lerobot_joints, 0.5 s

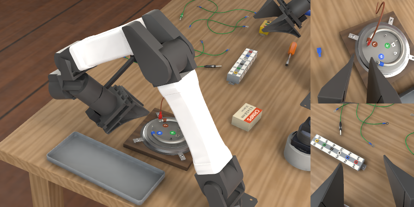R joints -50 -6 129 58 46 81, 318 -374 118, 53 46 -71, 72 -69 9, 75. L joints 0 34 90 79 54 55, 369 172 72, -30 -59 -75, -89 45 0, 29. Camera -190 973 796, 44 -68 -59, -81 -58 6
{"right_j1.pos": -50.0, "right_j2.pos": -5.7, "right_j3.pos": 129.0, "right_j4.pos": 57.7, "right_j5.pos": 45.5, "right_j6.pos": 81.5, "right_grip.pos": 100, "left_j1.pos": -0.3, "left_j2.pos": 33.8, "left_j3.pos": 89.8, "left_j4.pos": 78.8, "left_j5.pos": 53.9, "left_j6.pos": 55.3, "left_grip.pos": 39}

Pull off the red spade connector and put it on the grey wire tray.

{"right_j1.pos": -50.0, "right_j2.pos": -5.7, "right_j3.pos": 129.0, "right_j4.pos": 57.7, "right_j5.pos": 45.5, "right_j6.pos": 81.5, "right_grip.pos": 100, "left_j1.pos": 5.6, "left_j2.pos": 33.5, "left_j3.pos": 98.0, "left_j4.pos": 71.4, "left_j5.pos": 53.8, "left_j6.pos": 55.5, "left_grip.pos": 39}
